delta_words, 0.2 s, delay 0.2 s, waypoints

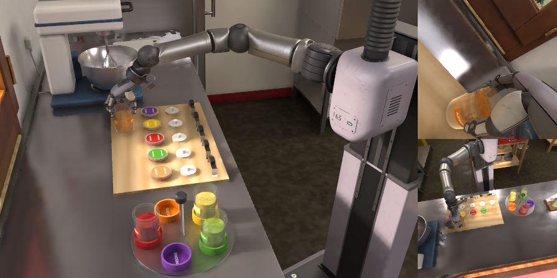R -277 708 1247, 0 100 0, -98 0 -20, 54, tips 13 5 104, 20 71 105, 5 71 106, -8 34 56. Base. Camera 1658, 0 55 84, 100 0 0

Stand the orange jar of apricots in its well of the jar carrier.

R right 4 up 11 near 8 tipaway 0 close 17t502531495i499487499m500488497r500500497 B500500500
